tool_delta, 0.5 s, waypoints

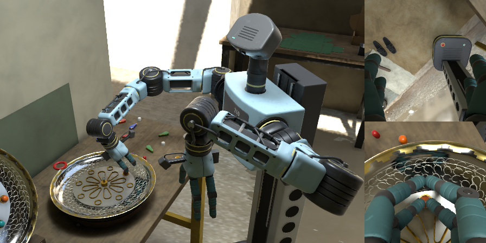R -197 823 1082, 36 90 25, 57 1 -82, 0, tips 19 -7 131, 19 7 131, -19 8 131, -19 -8 131. L 40 585 654, 0 100 0, -27 0 96, 112, tips 19 66 131, 19 -66 131, -19 -66 131, -19 66 131. Base. Camera 919, 0 50 87, 100 -1 0

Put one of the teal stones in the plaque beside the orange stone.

R586480496491501517539t500479500i500521500m500519500r500481500 L500500500500500500500 B500500500
